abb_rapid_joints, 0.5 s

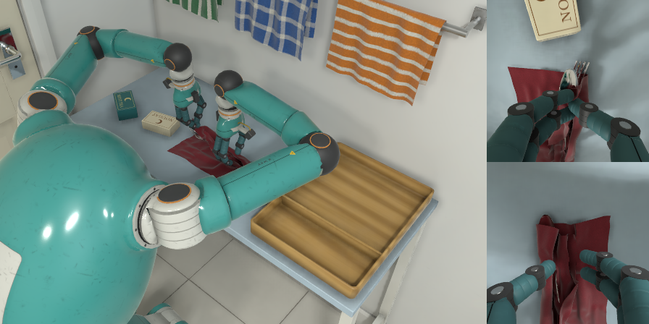R joints 117 51 -69 112 -88 94 88, 460 -49 51, 4 0 -100, -100 1 -4, 29, tips 0 -23 146, 12 22 147, -12 22 147. L joints 112 62 -61 120 -92 96 83, 472 111 74, 16 -1 -99, 99 0 16, 0, tips 0 9 144, 12 -1 145, -12 2 145. Torso joints 306. Base. Camera -294 -730 966, 56 47 -68, 65 -76 1
T_ROB_R: MoveAbsJ [116.7,50.9,-68.9,111.8,-88.0,94.2,87.5], vmax, fine, tool0;
T_ROB_R: g_MoveTo 28.5;
T_ROB_R: Set_thumb [0.0,-23.4,145.5];
T_ROB_R: Set_index [11.5,22.1,147.0];
T_ROB_R: Set_middle [-11.5,22.3,147.1];
T_ROB_L: MoveAbsJ [111.8,62.0,-61.2,120.4,-92.0,96.5,83.0], vmax, fine, tool0;
T_ROB_L: g_MoveTo 0.0;
T_ROB_L: Set_thumb [0.0,9.5,144.4];
T_ROB_L: Set_index [11.5,-1.4,145.4];
T_ROB_L: Set_middle [-11.5,2.4,145.3];
Set_torso [306.0];
Set_base [0.0,0.0,0.0];

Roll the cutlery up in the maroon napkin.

T_ROB_R: MoveAbsJ [116.9,50.7,-68.8,111.2,-87.1,94.6,87.3], vmax, fine, tool0;
T_ROB_R: g_MoveTo 28.7;
T_ROB_R: Set_thumb [0.0,-23.5,145.8];
T_ROB_R: Set_index [11.5,21.8,146.7];
T_ROB_R: Set_middle [-11.5,21.9,146.9];
T_ROB_L: MoveAbsJ [112.4,61.8,-60.8,118.2,-90.7,97.1,81.2], vmax, fine, tool0;
T_ROB_L: Set_thumb [0.0,3.4,142.4];
T_ROB_L: Set_index [11.5,3.6,143.4];
T_ROB_L: Set_middle [-11.5,5.7,143.6];
Set_base [0.2,0.0,0.0];
